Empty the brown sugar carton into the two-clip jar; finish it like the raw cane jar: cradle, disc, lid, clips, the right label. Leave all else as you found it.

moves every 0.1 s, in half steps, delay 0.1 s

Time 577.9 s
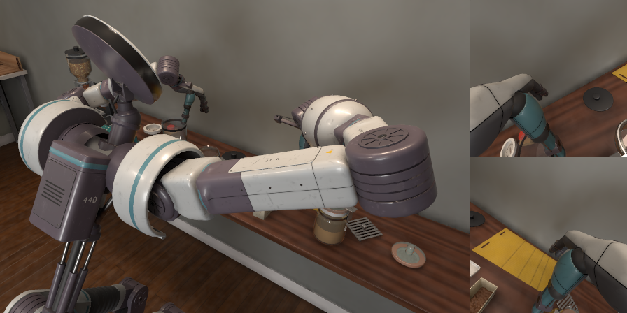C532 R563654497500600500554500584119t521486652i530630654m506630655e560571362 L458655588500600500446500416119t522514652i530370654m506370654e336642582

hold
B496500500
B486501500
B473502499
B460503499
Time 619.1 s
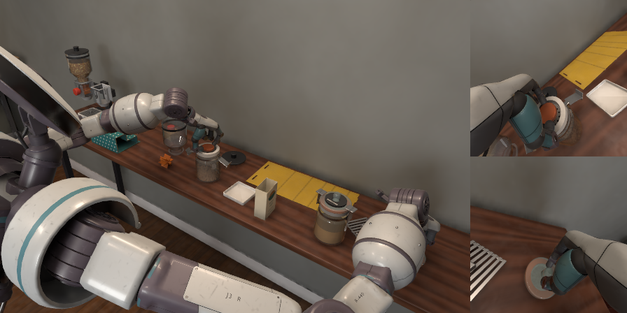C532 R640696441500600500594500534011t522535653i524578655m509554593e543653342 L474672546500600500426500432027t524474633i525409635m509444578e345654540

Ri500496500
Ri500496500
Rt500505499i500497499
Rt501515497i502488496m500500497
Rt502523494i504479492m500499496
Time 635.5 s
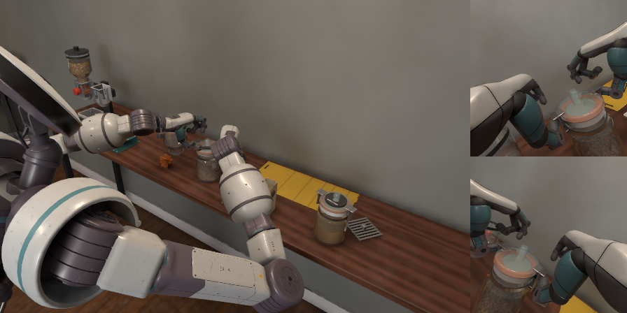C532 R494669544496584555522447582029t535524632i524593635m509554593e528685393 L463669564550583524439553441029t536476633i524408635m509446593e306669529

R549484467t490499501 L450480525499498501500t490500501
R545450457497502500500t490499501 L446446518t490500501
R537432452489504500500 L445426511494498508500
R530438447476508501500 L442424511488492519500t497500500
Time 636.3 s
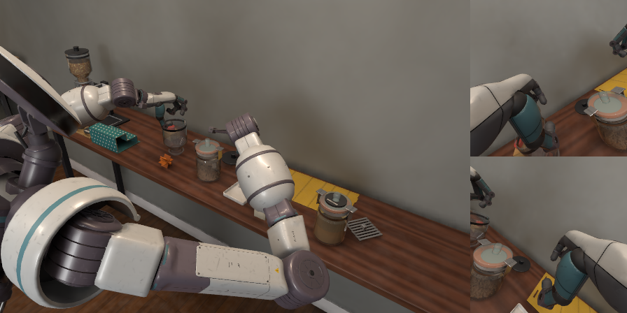C532 R510653523499594533530469590030t525523633i524593635m509554593e541663387 L439651570530594516436533430029t524476633i524408635m509446593e296647533

R524474444463512502500 L445488511481488532500e511456514
R523492448466510502500 L449500510484490529500
R518506458470508501500 L457508507485492525500
R514512471479506501500 L472510505490494518500
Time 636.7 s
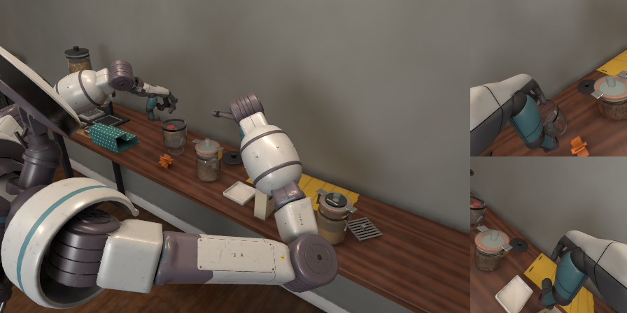C532 R515649510500600509537492592030t525523633i524593635m509554593e543654389 L426650571508600505438509422029t524476633i524408635m509446593e298640535

R509512483486504500500 L483510505493496513500
R506508492 L491506503
R502504496497500500500 L496504501498498504500
hold
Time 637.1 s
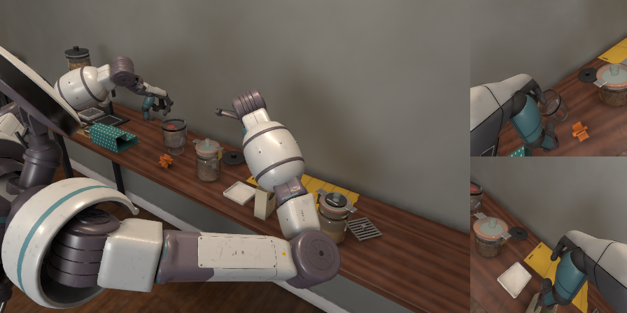C532 R517651507500600501540499592030t525523633i524593635m509554593e544653389 L422651572501600500439501421029t524476633i524408635m509446593e299639535

hold
hold
hold
Lt500502503i500496505m500500504
Lt501511514i500486516m499498522
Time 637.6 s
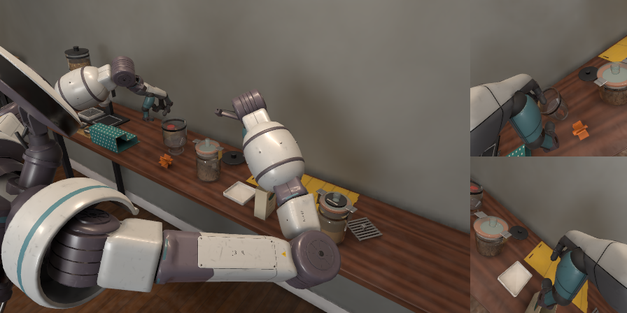C532 R517651506500600500540500592030t525523633i524593635m509554593e544653389 L422652572500600500440500420030t524476634i524406637m509446594e299639536

Lt502525519i502473518m497476548
Lt498530514i504470511m497435554
Lt498525504i506483503m499436535
Lt497513499m500458510
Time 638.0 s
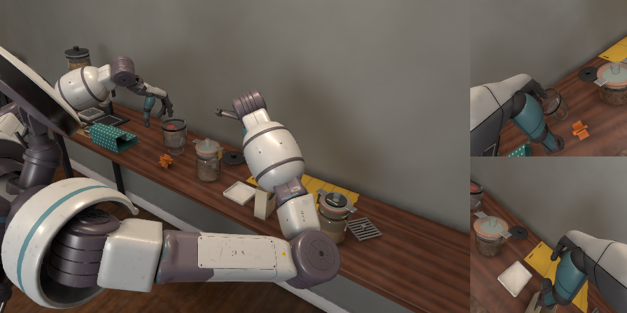C532 R517651506500600500540500592030t525523633i524593635m509554593e544653389 L422652572500600500440500420106t523508653i528373654m505391654e299639536

Lt498506499i502498500m500478500
hold
Li500498499m500493500
L494498503t500492502i500503501m500506500
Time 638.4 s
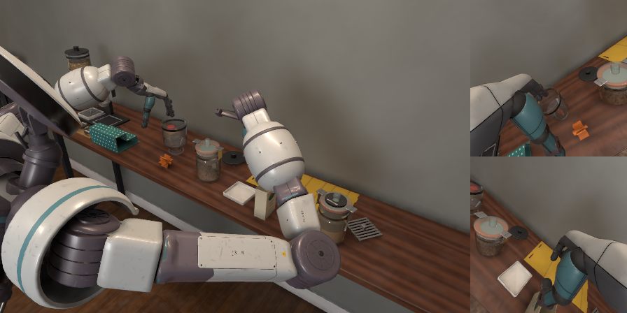C532 R517651506500600500540500592030t525523633i524593635m509554593e544653389 L422652572500600500440500420119t521514652i530372654m506370655e299639536

L479492509t500489502i500506501m500511500
L457488521500498500500t500487501i500508500m500512500
L434494532500496500500t500489500i500509499m500510500
L417504540499496499500t500493499i500509499m500505500e429486468
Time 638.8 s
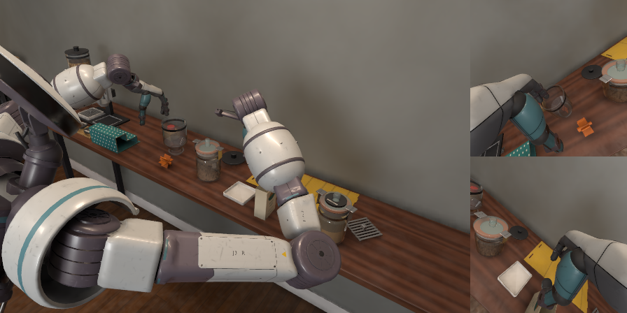C532 R517652506500600500540500592030t525523633i524593635m509554593e544653389 L413650576499600500441500419096t521499654i530383655m506383655e292638533

R499500501 L410512544499496499500t500498500i500503500m500505500e423486462
L408516546501496499500t500499500i500503500e426488460
L410520544500494500500t500496500i500503500m500501500e432490460
L408518546500494500500t499500500i500500499m500501500e437486460
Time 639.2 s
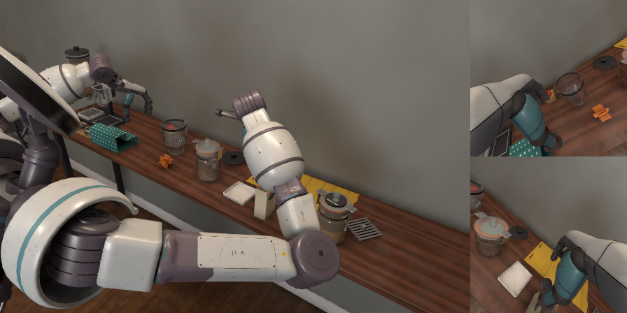C532 R516652506500600500539500592030t525523633i524593635m509554593e544653389 L393653586500600500444500417087t522495653i530388655m506388655e276635524

L408520546500496500500t499500500i500501500e438486457
L408520546501496501500t500501500e446484460
L408520546500496500500e449480460
L410518544500496500500
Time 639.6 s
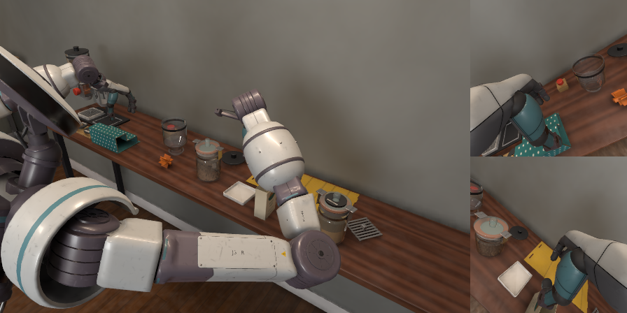C532 R517651506500600500539500592030t525523633i524593635m509554593e544653389 L376657595500600500446500416086t521495653i530389654m506388655e266633518

L408518546500494500500
L408520546500494500500
L408520546501496501500
L410520544501496501500
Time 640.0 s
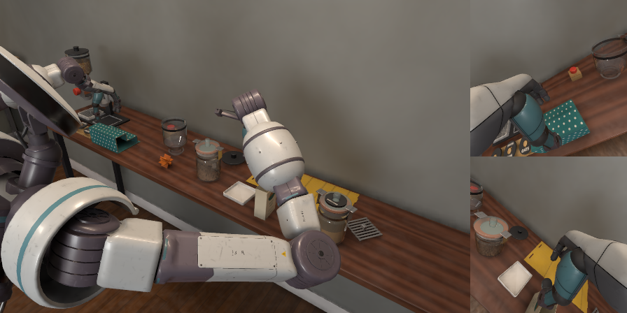C532 R517652506500600500539500592030t525523633i524593635m509554593e544653389 L353662606500600500449500414086t521495653i530389655m506388655e255628508

L410518544500494500500
L408518546500494500500
L407518544
L408520546503496500500
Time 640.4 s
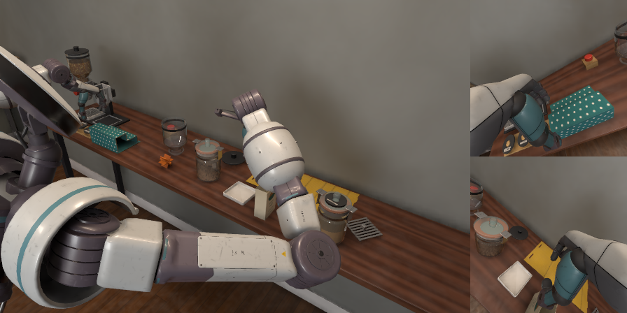C532 R517652506500600500539500592030t525523633i524593635m509554593e544653389 L333666616500600499452500412086t521495653i530389655m506388655e251625503

L408520546503494500500
L410520544500494500500
L412520550500494500500
L422528554
